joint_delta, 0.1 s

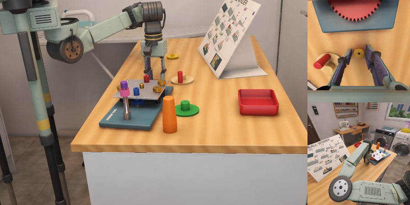R joints -31 100 72 125 72 99 26, 538 -201 22, 0 0 -100, -84 54 0, 38. Torso joints 592. Base. Camera 253 -1434 473, 20 90 -40, 97 -24 -6

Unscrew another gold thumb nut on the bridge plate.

R495531494493473488514500
